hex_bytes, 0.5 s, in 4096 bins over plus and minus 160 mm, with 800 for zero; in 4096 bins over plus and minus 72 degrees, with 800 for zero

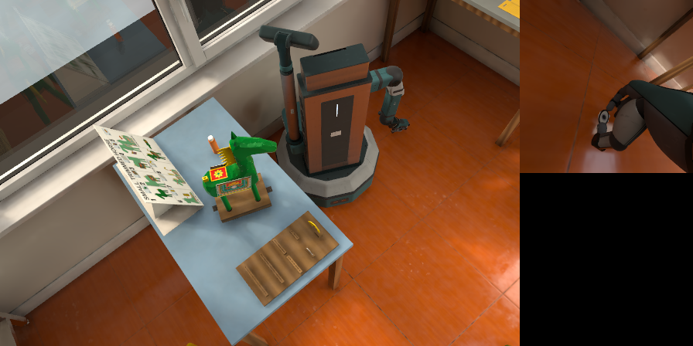R 547 2077 1330, 2 100 0, 96 -2 27, 17, tips 17 23 107, 17 67 108, 6 44 67. Base. Camera 2108, -13 88 47, 99 14 0

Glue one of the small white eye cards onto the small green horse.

7FD80E57E800800800D93800800800800800800800800800800800800
